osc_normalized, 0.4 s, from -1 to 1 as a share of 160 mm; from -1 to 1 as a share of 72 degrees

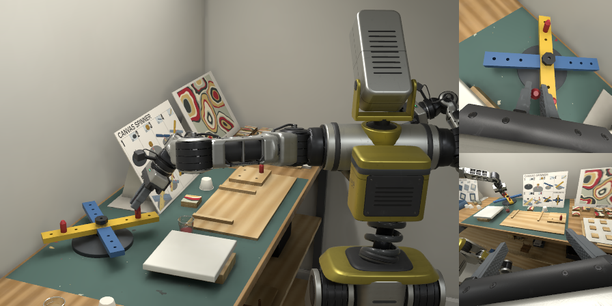R 465 -140 276, 0 94 -34, 99 4 11, 110. L 145 659 131, -13 59 -80, 97 23 1, 16. Base. Camera -1421 424 877, 94 -2 -35, -2 -100 1

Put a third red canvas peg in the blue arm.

[0.000, 0.000, 0.000, 0.000, 0.000, 0.000, -1.00, -0.483, 0.299, -0.008, -0.003, 0.000, 0.188, 0.99, 0.000, 0.000, 0.000]
